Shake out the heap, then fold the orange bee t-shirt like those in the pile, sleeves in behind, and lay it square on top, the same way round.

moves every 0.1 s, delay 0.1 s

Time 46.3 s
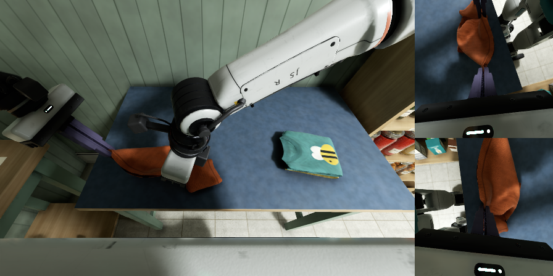C554 R479601297474597504523502597003e564504303 L433592309538592495483502402003e364529251 E500554

R508471509503497506500e529490491 L503488504499501501500
R508470509503497505500e527491490 L503484504
R509466511503497504500e527491488 L506474506501499499500
R512462513504497503500e527490486 L510465508503498497500e502490502
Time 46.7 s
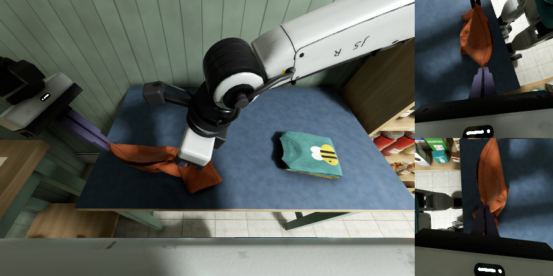C554 R483588301464593507518500598003e578500299 L434586310537593493482500402003e365527254 E500554

R512461513505497503500 L512461508504498495500e502489502
R512462513505497503500 L511461508503498495500e502491503
R511463513504497502500 L511463508503497496500e502491503
R511465512504497502500 L511464508503498496500
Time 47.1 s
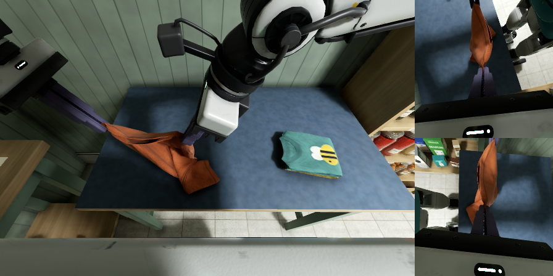C554 R488571307459590511514494599003e589496293 L439570314542591499486506401003e366523256 E500554

R510466511504497503500 L510466508503498496500
R510467511504498503500 L509467507503498496500
R509469511503498502500 L509469507503498497500
R509470511503497502500 L509470507503498497500
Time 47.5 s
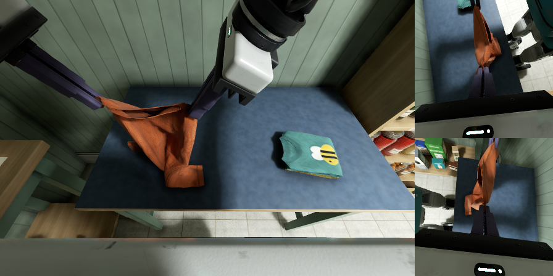C554 R492555312455588515510488599003e597496288 L443554317547588505490511401003e367519258 E500554

R509471510503497502500 L509471506503499497500
R508472509503498502500 L508472506503499497500
R507474509503498502500e506496492 L508474506503498497500e504489503
R507476509503498502500 L508475505503498497500
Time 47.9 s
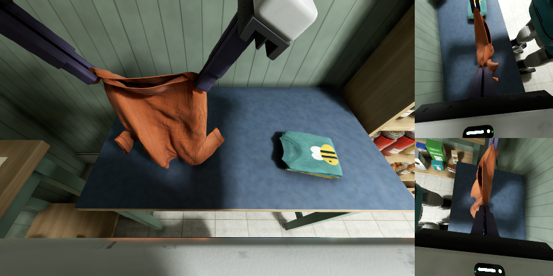C554 R496542316451586517507484599003e601495285 L447541320551586510493515401003e369515261 E500554

R507476508503498502500 L507476505503499498500
R507478507503498502500 L506478505503499498500
R506480507503498502500 L506479505502499498500
R505480507 L506481504502499498500
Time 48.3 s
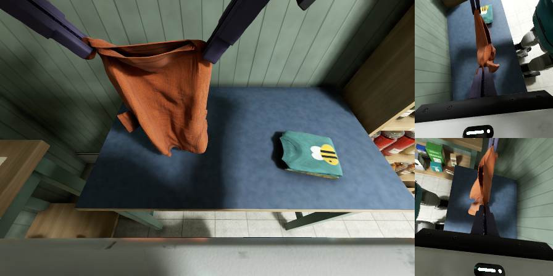C554 R500531320448583519504480598003e603494283 L450531322553583514496520402003e371510262 E500554

R506482506502499501500 L506483504502499498500
R505484505502498502500 L504483504502499498500
R504485505502498502500 L504484503502499498500
R504486505502499501500 L504486503502499499500
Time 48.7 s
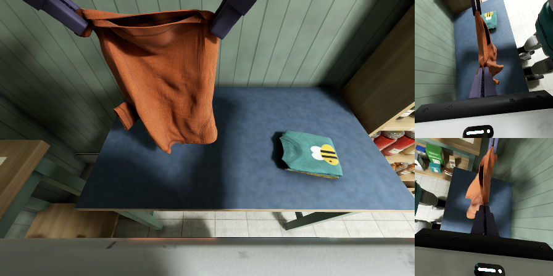C554 R502523322445581520503477597003e604494282 L452523324556581517498522403003e373508264 E500554

R503488504 L504488503502499499500
R503489503501499501500 L503490502
R502491503501499501500 L503491502501500499500
R503493503501499501500 L503492502501500499500
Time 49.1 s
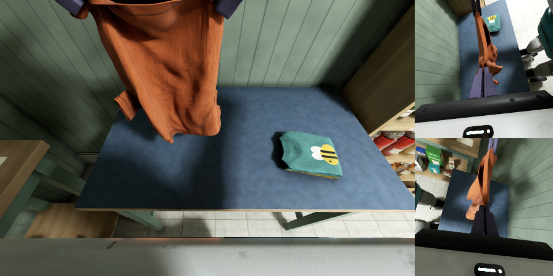C554 R504518324444580521501475597003e604494281 L454517325556580520499524403003e375505266 E500554

R502494502 L502494502e501496499
R501495502 L501495501501499499500e501495498
R500496501501499500500 L501496501
hold
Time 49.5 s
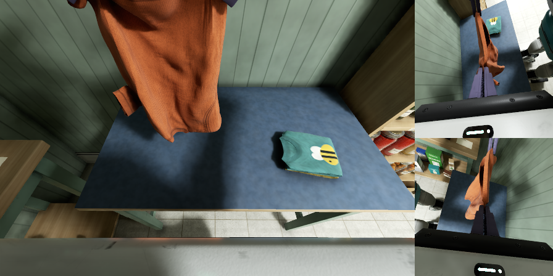C554 R504515325443579521501475597003e604494281 L455514326557579521500526403003e375504266 E500554

L500499500
hold
hold
hold
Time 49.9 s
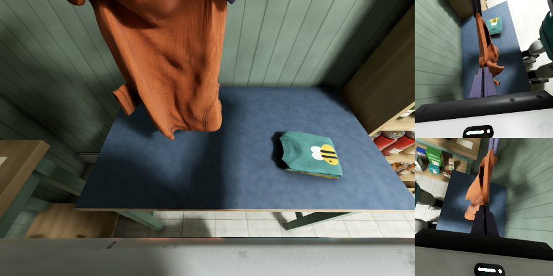C554 R504514325443579521500474597003e604494281 L455514326557579521500526403003e375503266 E500554

hold
hold
hold
hold
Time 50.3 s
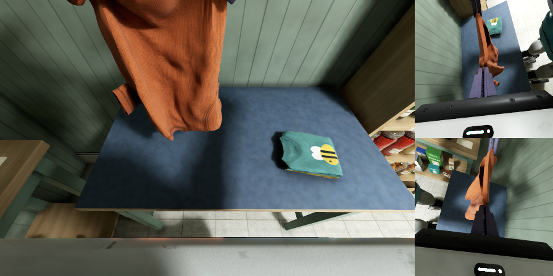C554 R504514325443579521500474597003e604494281 L455514326557579521500526403003e375503266 E500554

hold
hold
hold
hold
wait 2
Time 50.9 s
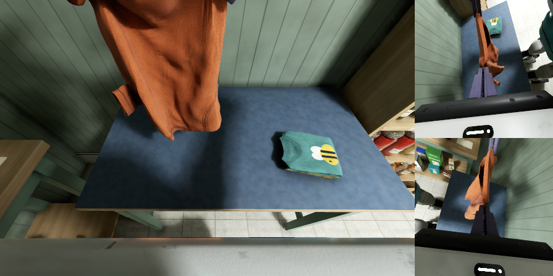C554 R504514325443579521500474597003e604494281 L455514326557579521500526403003e375503266 E500554

hold
hold
hold
hold
R501490525e488495507 L500490524
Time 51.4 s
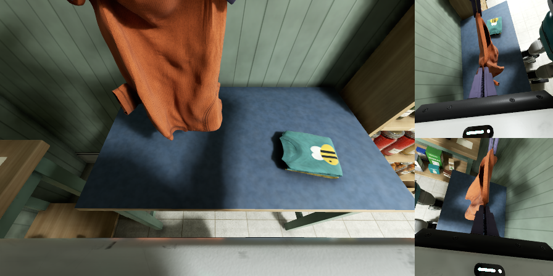C554 R504514325443579521500474597003e604494281 L455514326557579521500526403003e375503266 E500554

R501485540 L500485540
R500505507 L501506507
R499527460 L500528460
R500534434 L498534434
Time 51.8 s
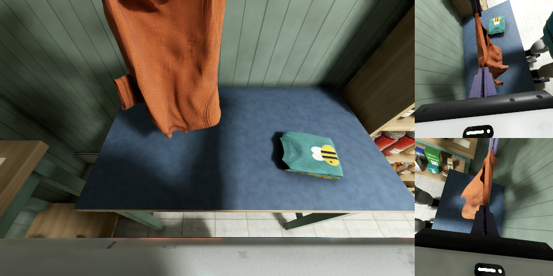C554 R504515330443579521500475597003e600493283 L455515330557579520500525403003e379501269 E500554

R501520461 L499519461
R501491519e491495505 L501490518e510489511
R500469557e471488518 L501470557e530471536
R500468558 L501468558e534474537
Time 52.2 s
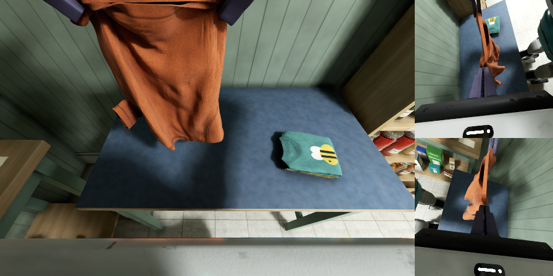C554 R505517325443579521500474597003e607495280 L455516325558579521500525403003e372507263 E500554

R500494509 L500494510e505496505
R500522459 L499522459e475518473
R500535435 L499535434e465529458
R500520463 L500520462
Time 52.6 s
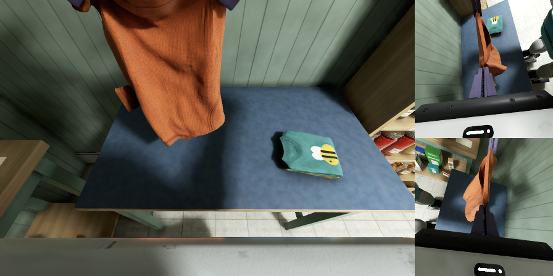C554 R504518323443579522501473596003e605494281 L455518323557579522501527404003e375504266 E500554

R500490519 L500491518
R501469557 L500469557
R500470557 L501469558
R500494509 L501494510
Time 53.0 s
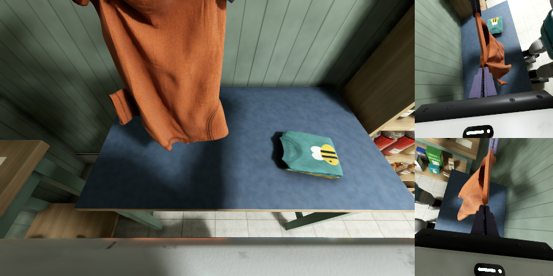C554 R505513331443579520500475597003e603494282 L455513332558579520499524403003e377503267 E500554

R500522459e524504483 L500522459e475515472
R500535435e534507475 L498534435e465526456
R500519461 L499518461
R500486514 L500487513
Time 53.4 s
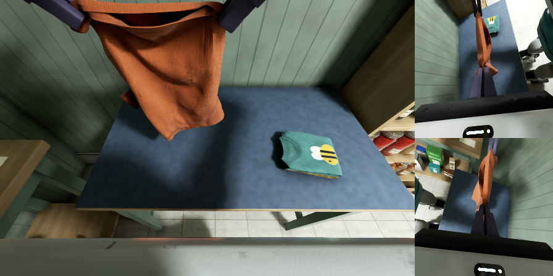C554 R505522317443579523501473596003e608495279 L455521318557579523501527404003e371508262 E500554

R500474536 L501474536
R500486522 L501485522
hold
hold
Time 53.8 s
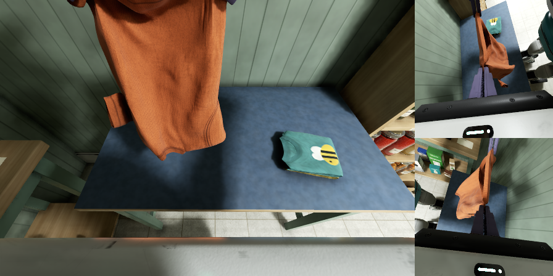C554 R504515326443579521500475597003e604493281 L455514326557579520500525403003e376504266 E500554

hold
hold
hold
hold
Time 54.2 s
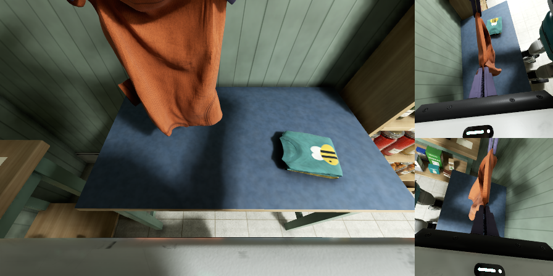C554 R504514326443579521500474597003e604493281 L455514326557579521500526403003e375504266 E500554

hold
hold
hold
hold
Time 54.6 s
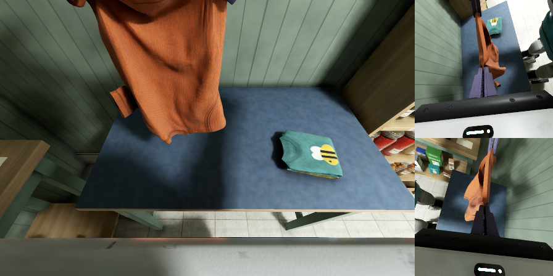C554 R504514326443579521500474597003e604493281 L455514326557579521500526403003e375504266 E500554

hold
hold
hold
hold
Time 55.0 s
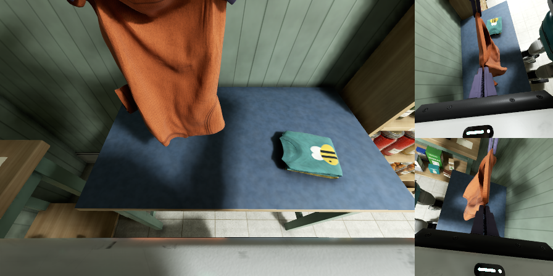C554 R504514326443579521500474597003e604493281 L455514326557579521500526403003e375504266 E500554

hold
hold
hold
hold
